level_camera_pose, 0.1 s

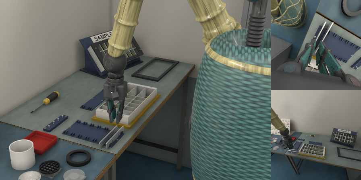R -64 688 1238, 1 100 1, -97 0 25, 13. Base. Camera 790, 1 42 91, 100 -2 0
R484672559501600501403500525013 B500500500

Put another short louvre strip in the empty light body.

R482677552500600500408500540013
